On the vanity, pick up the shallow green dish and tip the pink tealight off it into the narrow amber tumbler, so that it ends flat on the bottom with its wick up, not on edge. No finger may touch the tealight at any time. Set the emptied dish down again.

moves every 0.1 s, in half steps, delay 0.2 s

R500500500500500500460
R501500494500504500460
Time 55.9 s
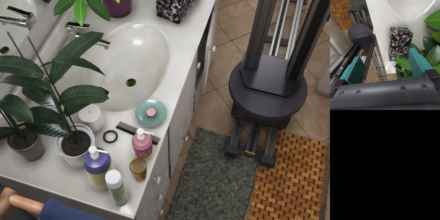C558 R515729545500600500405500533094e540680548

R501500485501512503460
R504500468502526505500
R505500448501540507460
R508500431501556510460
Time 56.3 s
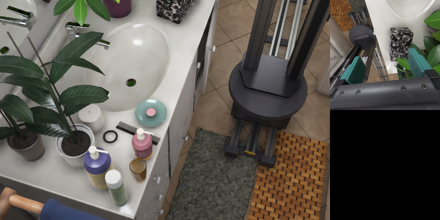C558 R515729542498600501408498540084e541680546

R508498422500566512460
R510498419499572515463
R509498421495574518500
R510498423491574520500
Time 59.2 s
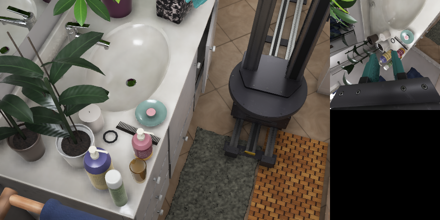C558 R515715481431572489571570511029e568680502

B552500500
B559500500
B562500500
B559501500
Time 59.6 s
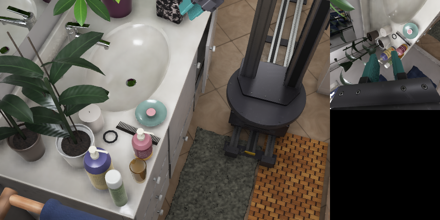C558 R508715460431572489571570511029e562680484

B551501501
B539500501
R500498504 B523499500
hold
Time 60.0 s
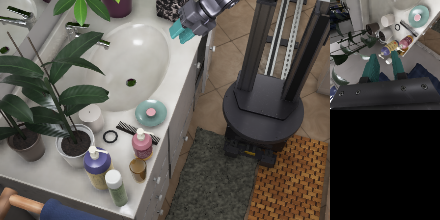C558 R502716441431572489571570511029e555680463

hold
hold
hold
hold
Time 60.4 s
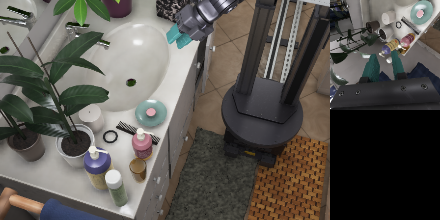C558 R502715441431572489571570511029e554680462

hold
hold
R500502500
R498510499e500508500
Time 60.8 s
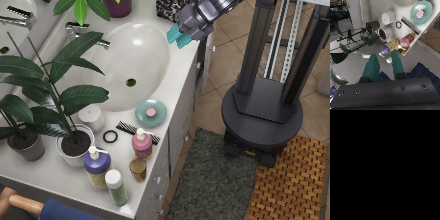C558 R502715440431572489571570511029e554680462

R500522500e500522500
R500536500e500536500
R500550500e498546499
R500562500e496550500
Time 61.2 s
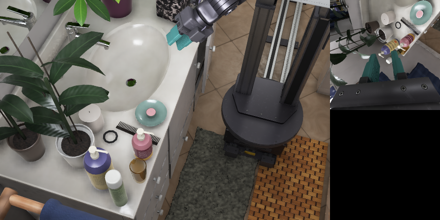C558 R501720440431572489571570511029e554684462

R500562500e496550500
R500560500e498550499
R500560500e498550499
R500558500e500550500
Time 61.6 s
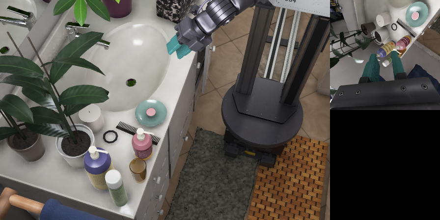C558 R501731440433573489572568511029e553694462

R500558500e500550500
R500558500e500550500
R500560500e500550500
R500558500e500550500
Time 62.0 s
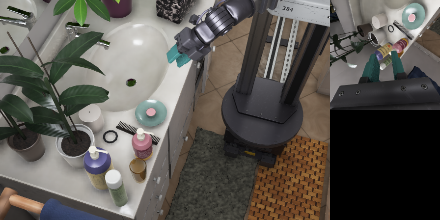C558 R501740440433573489572568511029e553704462

R500558500e500550500
R500552500e502550501
R500542500e504548500
R500526500e504530500
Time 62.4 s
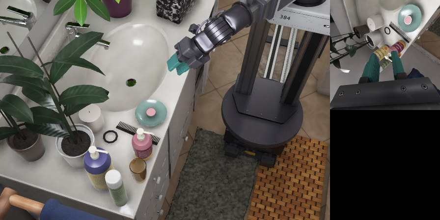C558 R501750440432573489572569511029e553714462

hold
hold
hold
R500502500
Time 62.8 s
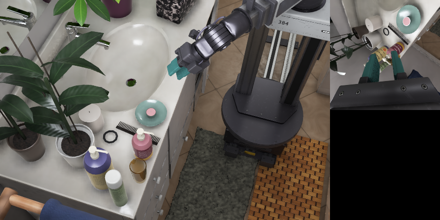C558 R501753440431572489571570511029e554718462

R500510500e500510500
R500520500e500520500
R500532500e500532500
R500542500e500542500
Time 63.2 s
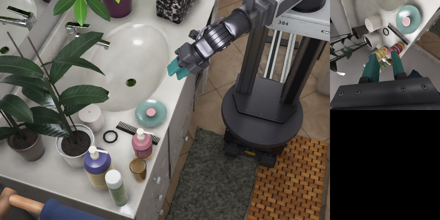C558 R501754440431572489571570511029e554719462

R500552500e498548499
R500562500e496550498
R500564500e494550499
R500560500e498550499
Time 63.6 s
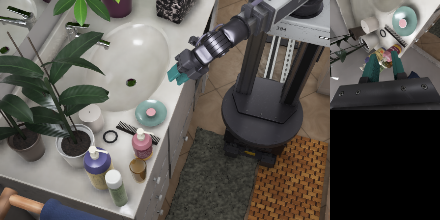C558 R501763440432572489572569511029e554728462

R500558500e500550500
R500558500e500550500
R500558500e500550500
R500560500e498550499
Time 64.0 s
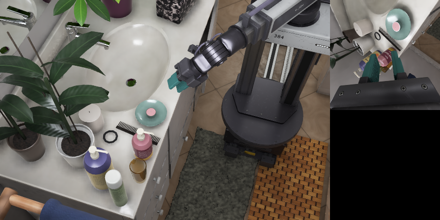C558 R501774440433573489572568511029e553738462

R500558500e500550500
R500558500e500550500
R500558500e500550500
R500560500e500550500
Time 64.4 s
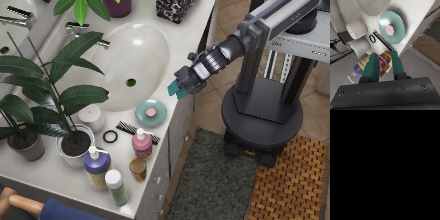C558 R501784440433573489572568511029e553748462

R500558500e500550500
R500558500e500550500
R500556500e500550500
R500556500e500550500
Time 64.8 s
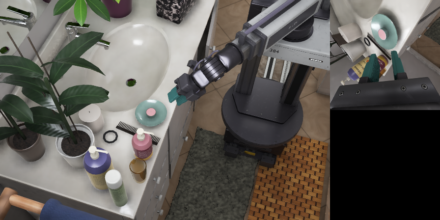C558 R501794440433573489572568511029e553758462

R500558500e500550500
R500556500e500550500
R500552500e502550501
R500542500e504548500
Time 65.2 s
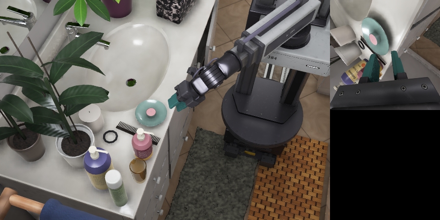C558 R501804440432573489572568511029e553768462

R500530500e504534500
R500516500e502518501
hold
hold
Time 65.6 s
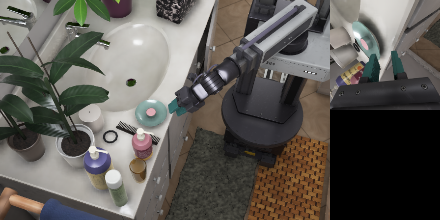C558 R501810440431572489571570511029e554775462

R497500501
R482500504
R466502509501500498500
R455502507
R454502505
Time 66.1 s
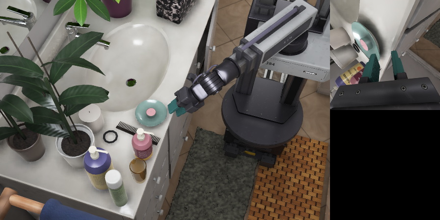C558 R498810441431572489571569511029e551775462

R463502500
R476502498498500499500
hold
hold
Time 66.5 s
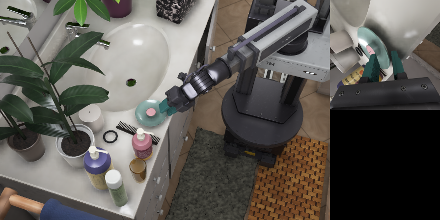C558 R492811441432573489572569511029e544775462

R500498500
hold
hold
R500500500500500500471
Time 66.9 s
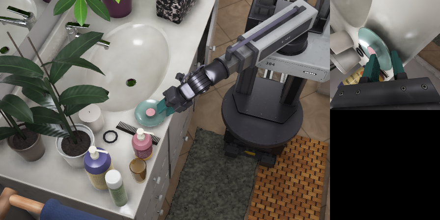C558 R491811441432573489572569511029e544775462

hold
hold
hold
hold
hold
